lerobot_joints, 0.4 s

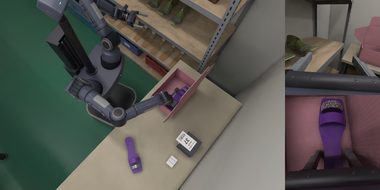R joints 8 79 55 65 105 -55 -22, 630 56 25, 23 35 -91, 94 -31 12, 66. L joints -3 -41 -98 133 63 58 29, 186 481 216, 98 16 -7, 16 -99 2, 110. Torso joints 541. Base. Camera 665 -431 1329, -19 31 -93, 90 44 -3
{"right_j1.pos": 7.7, "right_j2.pos": 79.3, "right_j3.pos": 54.8, "right_j4.pos": 65.3, "right_j5.pos": 105.4, "right_j6.pos": -54.9, "right_j7.pos": -22.1, "right_grip.pos": 60, "left_j1.pos": -2.9, "left_j2.pos": -40.8, "left_j3.pos": -97.9, "left_j4.pos": 132.9, "left_j5.pos": 62.5, "left_j6.pos": 58.2, "left_j7.pos": 28.6, "left_grip.pos": 100, "t1.pos": 540.7, "forward.pos": 0.0, "left.pos": 0.0, "turn_left.pos": 0.0}

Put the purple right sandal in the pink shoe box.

{"right_j1.pos": 7.4, "right_j2.pos": 78.6, "right_j3.pos": 55.1, "right_j4.pos": 65.4, "right_j5.pos": 105.7, "right_j6.pos": -55.6, "right_j7.pos": -21.9, "right_grip.pos": 60, "left_j1.pos": -2.9, "left_j2.pos": -40.8, "left_j3.pos": -97.9, "left_j4.pos": 132.9, "left_j5.pos": 62.5, "left_j6.pos": 58.3, "left_j7.pos": 28.6, "left_grip.pos": 100, "t1.pos": 540.8, "forward.pos": -0.1, "left.pos": 0.1, "turn_left.pos": 0.0}
